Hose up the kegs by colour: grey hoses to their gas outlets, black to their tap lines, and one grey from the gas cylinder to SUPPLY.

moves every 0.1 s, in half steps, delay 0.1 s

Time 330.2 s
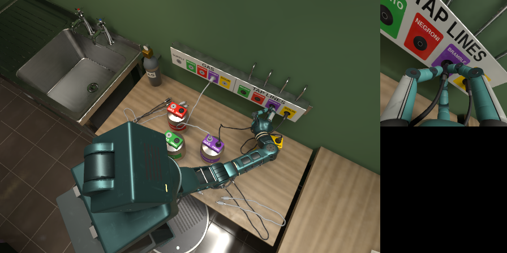C565 R590749386546519586588484456011t500489649i515509650m488507650e519729302

Rt498532475i457481460m545473438
Rt498531475i457481460m545473439
Rt498531476i457481461m544474444
Rt498531476i457481461m543474447
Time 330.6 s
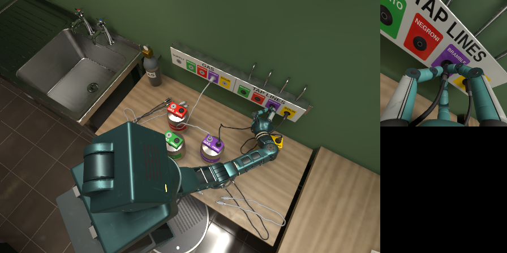C565 R590749387546519586588484456011t500490649i515508650m488507650e519729303

R506500509t498531476i457481461m543474446
R508500517t498531476i457481461m544474446
R511500524t498531476i457481461m544474446
R514502528t498531476i457481461m544474446
R514502528t500533472i457475454m543475452
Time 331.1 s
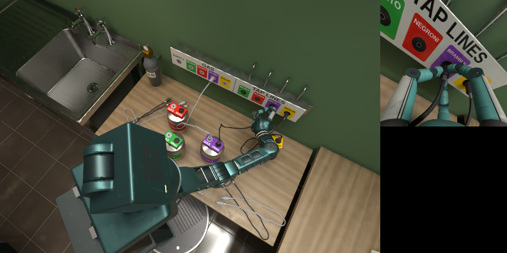C565 R591749388547519586588484456011t500490649i515508650m488507650e520728303

R517502533
R518502537
R516502538
R513502532
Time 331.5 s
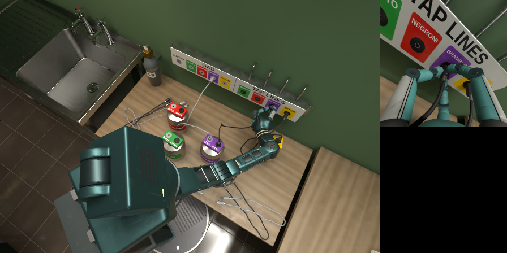C565 R592749389547519586588484456011t500490648i515508649m487507650e522726305

hold
hold
hold
R509500523
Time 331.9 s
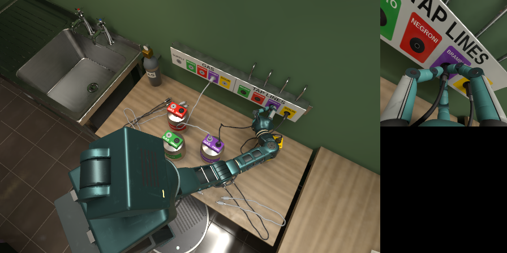C565 R592749389547518586588484455011t500490648i515508649m487507650e522726305

R505500513
R504500507
R500500502
R498500498
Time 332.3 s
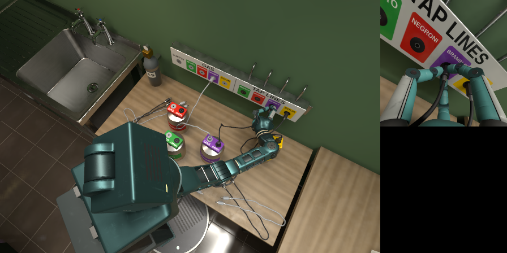C565 R592749389547519586588483456011t500490648i515508650m488507650e521727304

R497500496
R495500495
Rt500529477i461477462m541477459
Rt500527481i463479467m538478464
